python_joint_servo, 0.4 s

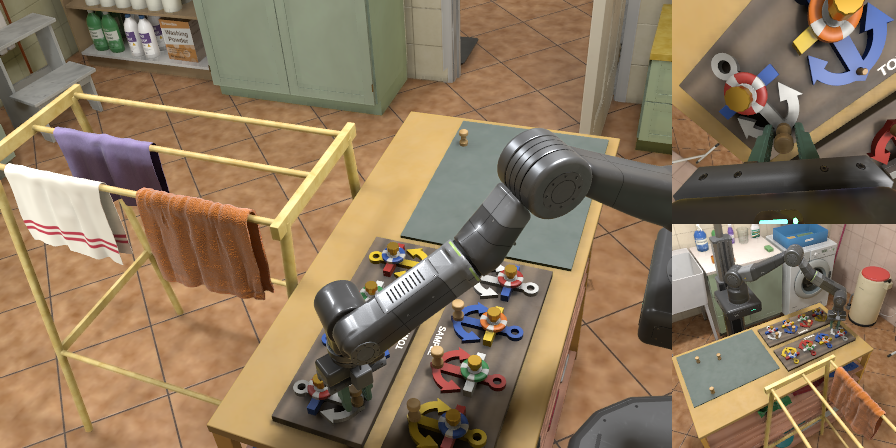R joints -45 70 45 0 65 80, 596 445 41, 0 0 -100, -57 -82 0, 30. Torso joints 537. Base. Camera 179 1142 1109, 39 -67 -64, -90 -41 -12
arm.servo_j([-0.785, 1.217, 0.790, 0.004, 1.135, 1.388])
arm.gripper.move(0.030)
torso.move(0.537)
base.move(0.000, 0.000, 0.000)

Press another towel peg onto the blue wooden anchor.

arm.servo_j([-0.785, 1.144, 0.784, 0.004, 1.213, 1.388])
